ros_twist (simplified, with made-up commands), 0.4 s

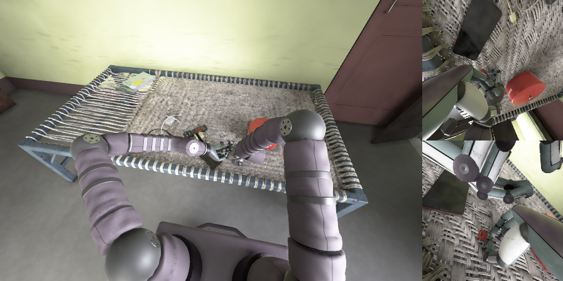R 619 -34 418, 3 2 -100, 89 46 3, 2, tips 17 28 121, 17 56 122, 6 35 80, -9 32 71, -22 32 63. L 612 10 566, 53 -85 0, -1 0 100, 16, tips 15 -27 139, 24 -58 141, 6 -58 141, -9 -32 70, -22 -32 63. Camera 48 15 1266, 63 11 -77, 18 -98 0

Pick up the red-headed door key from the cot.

right_twist: {linear: {x: 0.000, y: 0.000, z: 0.000}, angular: {x: 0.00, y: 0.00, z: 0.00}}
right_gripper: {position: 0.000}
right_thumb: {thumb_x: 0.000, thumb_y: -0.009, thumb_z: -0.002}
right_index: {index_x: 0.000, index_y: -0.004, index_z: -0.002}
right_middle: {middle_x: 0.000, middle_y: 0.000, middle_z: 0.000}
right_ring: {ring_x: 0.000, ring_y: 0.000, ring_z: 0.000}
right_little: {little_x: 0.000, little_y: 0.000, little_z: 0.000}
left_twist: {linear: {x: 0.000, y: 0.000, z: 0.000}, angular: {x: 0.00, y: 0.00, z: 0.00}}
left_gripper: {position: 0.016}
left_thumb: {thumb_x: 0.000, thumb_y: 0.000, thumb_z: 0.000}
left_index: {index_x: 0.000, index_y: 0.000, index_z: 0.000}
left_middle: {middle_x: 0.000, middle_y: 0.000, middle_z: 0.000}
left_ring: {ring_x: 0.000, ring_y: 0.000, ring_z: 0.000}
left_little: {little_x: 0.000, little_y: 0.000, little_z: 0.000}
